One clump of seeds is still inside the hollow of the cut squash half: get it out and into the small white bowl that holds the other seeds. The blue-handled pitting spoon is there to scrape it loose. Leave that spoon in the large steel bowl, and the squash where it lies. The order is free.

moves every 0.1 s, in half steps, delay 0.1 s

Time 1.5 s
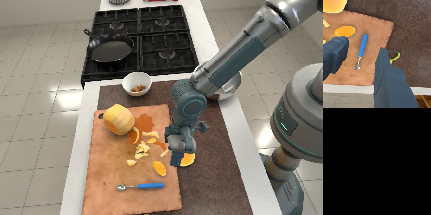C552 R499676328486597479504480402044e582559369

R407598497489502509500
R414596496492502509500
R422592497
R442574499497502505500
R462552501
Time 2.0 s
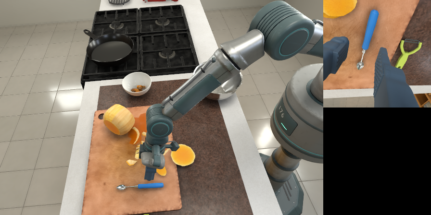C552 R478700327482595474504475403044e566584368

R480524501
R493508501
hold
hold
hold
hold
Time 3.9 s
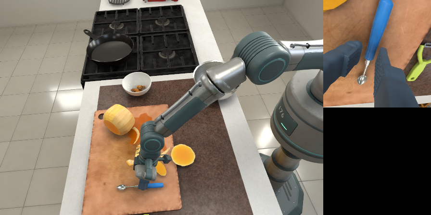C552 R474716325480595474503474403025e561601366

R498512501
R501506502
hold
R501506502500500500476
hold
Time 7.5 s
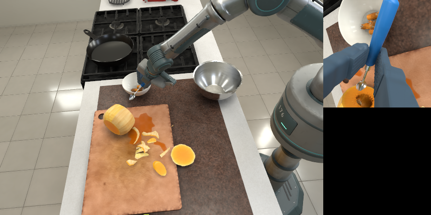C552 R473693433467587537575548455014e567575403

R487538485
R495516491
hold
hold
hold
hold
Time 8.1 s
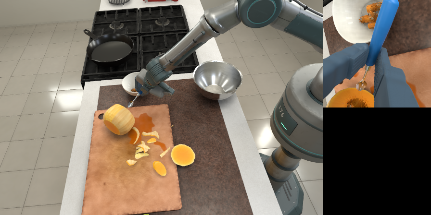C552 R470698431466586538576549457014e564579402

hold
R503498497
hold
hold
R503498497
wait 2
R497500497501496507500
R495504494502490512500
R492508491503486516500
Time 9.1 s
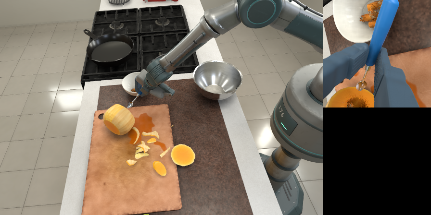C552 R470699430461584537575552459014e564579402

R490508490503484516500
R490508490503484516500
R492506491503486513500
R492504491502488512500
R492504491502488512500
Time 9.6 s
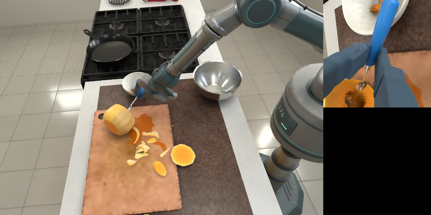C552 R467702428447578533573562470014e564580402

R491506492502488512500
R489506486503490510500
R480504475506490511500
R470500463509490511500
R470502463511492514500
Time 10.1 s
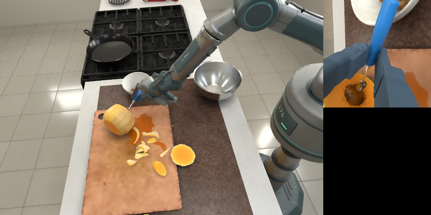C552 R462704424438572531569569479014e563583401

R472500469514494517500
R475498479515494521500
R480496485515492521500
R488494495515492524500
R493492501515494524500
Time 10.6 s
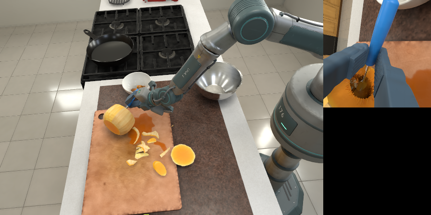C552 R455704419425556535558581492014e560590396

R497488503510496518500
R497486503505498509500
R498486501
R498484501
R500484500
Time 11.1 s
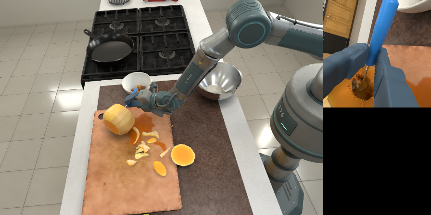C552 R454702419420548536551586497014e559591396

R504490502498500501500
hold
R503496500
hold
hold
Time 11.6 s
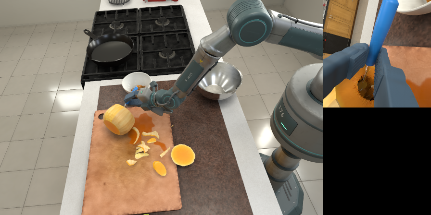C552 R454701420420548536550586497014e560590396

hold
hold
hold
hold
R504498499495502494500
R506502498488506489500
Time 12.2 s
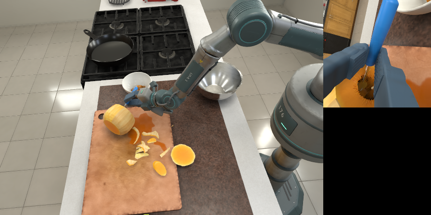C552 R454701419420548536550586497014e560590396

R509504498480510482500
R512508498474512478500
R512506498474512478500
R512506498475510479500
R510504497480508482500
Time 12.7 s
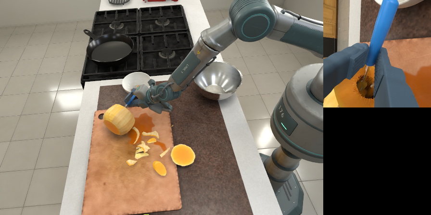C552 R456703419433567532563574476014e561586398

R509504495484506487500
R506506495489504493500
R506510498493504495500
R506510501496502495500
R506506501496502493500
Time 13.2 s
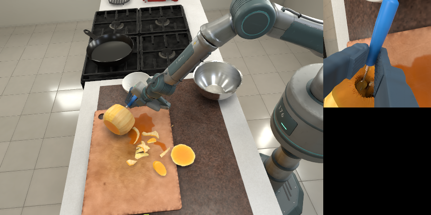C552 R456705418440576527567565466014e561587399

R507502499495502491500
R507500499495502491500
R507498499495502491500
R507500499492500491500
R506498498492502491500
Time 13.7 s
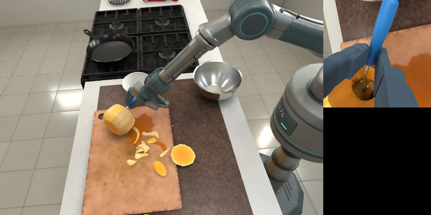C552 R457706418446581524572559462014e561587400

R506500498494502489500
R507500496493502488500
R509500495490502485500
R511500494486504480500
R514500491482508476500
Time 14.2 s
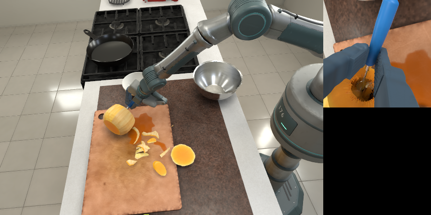C552 R458707418456588519577548457014e560589402

R514500489479510471500
R515498487477512469500
R519496485477512469500
R520492483477512469500
R520488483476512471500
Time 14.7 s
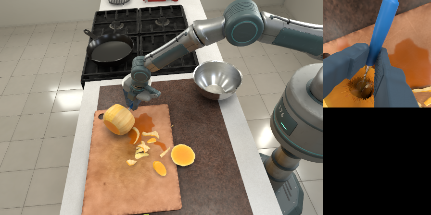C552 R461707415481598505580518443014e557599405

R521486485476512473500
R520484486477514478500
R520484483480518482500
R518490480482526484500
R518494478481530487500
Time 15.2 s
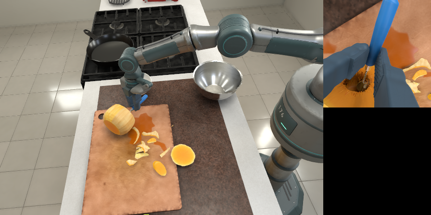C552 R465704411500599486573491432014e555612409

R518496478481534487500
R516492479483532488500
R512490480487528490500
R507486484489520493500
R507484489495512497500
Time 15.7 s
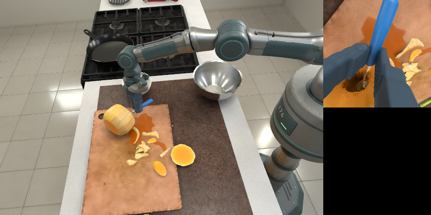C552 R467703407504596472551474418014e555616411

R506486495499506498500
R506490501499508498500
R505498503497512497500
hold
R506498501
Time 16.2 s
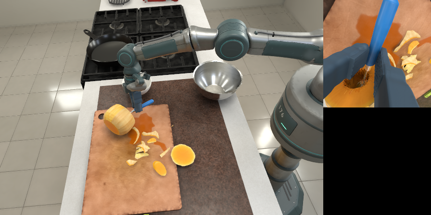C552 R467701407504595469542470415014e555616412

hold
hold
hold
hold
R509496498
hold
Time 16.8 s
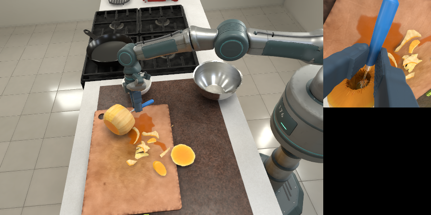C552 R467702407504595469542470414014e556616412

hold
hold
hold
R511496507
R517498517502496499500
R521496532502492499500
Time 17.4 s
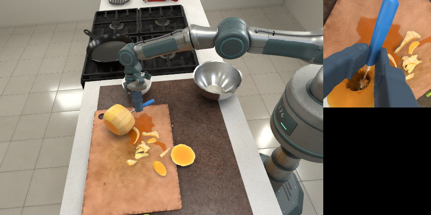C552 R468701408505595469543470415014e556614413

R525498539502490499500
R525494549500486500500
R526490554500486500500
R528484552500504500500
R531482547500524497500
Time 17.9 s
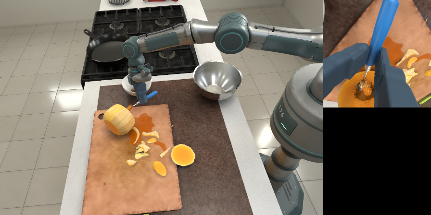C552 R473701421507595470549470418014e558611419

R532478546500536497500
R528484547500538497500
R523490556502538496500
R521496563502538496500
R520500569502538496500
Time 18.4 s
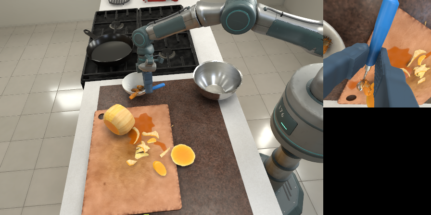C552 R479698434501595469519469407014e562599427

R519500570503538495500
R516504567503538495500
R514506564503534495500
R510504554506522492500
R507500546511508485500
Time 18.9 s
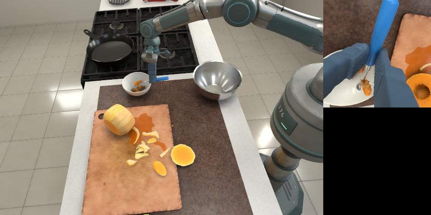C552 R482700451497596472490471405014e565600435

R505498535516498482500
R506500526520494481500
R506500513527492483500
R504498505533490486500
R504496499537488488500
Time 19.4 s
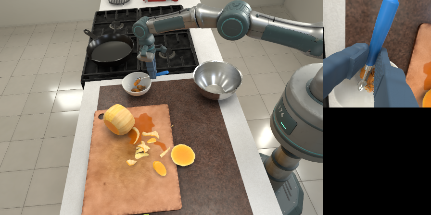C552 R482700458512599491491492401014e561612431

R504494499536488491500
R504494499538486492500
R504492502536486494500
R504494499529488494500
R504494499523492497500
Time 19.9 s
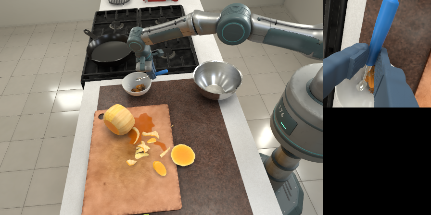C552 R482700458518596522503522402014e559608421

R504496499
hold
hold
hold
hold
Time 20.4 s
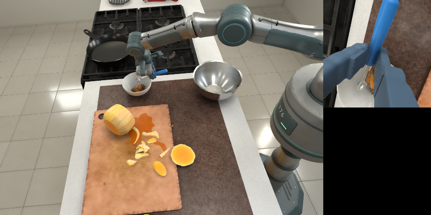C552 R482700459519594527504527404014e558607420

R515484496
R525466495
R542436494497502500500
R558418491492506496500
R575408487488512495500
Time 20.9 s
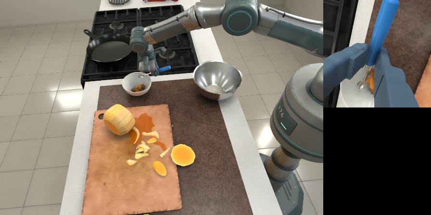C552 R489690458519595525503525403014e563591420

R589412486486516493500
R605424483484516493500
R617442482482516491500
R625464482481518492500
R628480483481520492500
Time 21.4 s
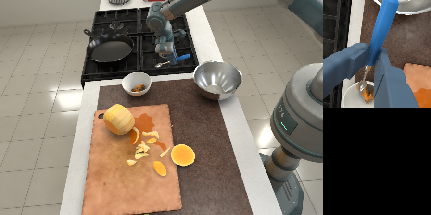C552 R512674454525596511493514401014e574569421

R630488481481520492500
R630492479481518492500
R628504480481516492500
R625520482482516494500
R614548484483514496500
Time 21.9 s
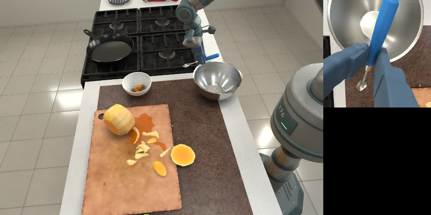C552 R546674450530595490476497403014e592551425

R597572485487510497500
R575594487493506498500
R558602491
R543598493
R533582496
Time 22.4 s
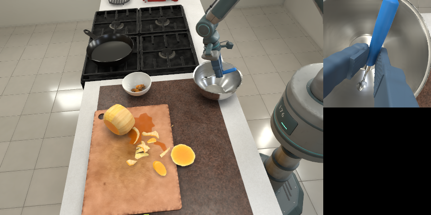C552 R564697447531593483471492405014e590557433

R525560495
R517542496
R512526498
R509516498
R506506498
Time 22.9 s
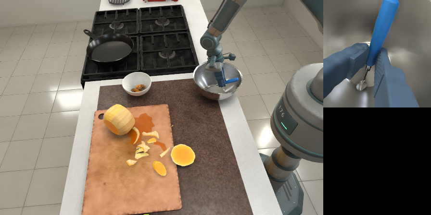C552 R568708447531594483471492405014e586563436

hold
hold
R502498499
hold
hold
